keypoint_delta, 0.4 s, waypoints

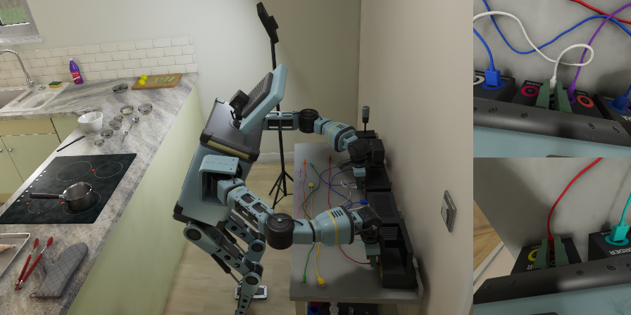R 353 1190 1065, 12 99 -1, 13 0 99, 11. L 417 1189 1526, 4 100 1, 14 -1 99, 11. Base. Camera 1239, -7 53 84, 99 13 0

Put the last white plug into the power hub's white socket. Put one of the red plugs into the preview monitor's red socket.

R512503498515499508512499488 L512502498513498488515498509 B500500500
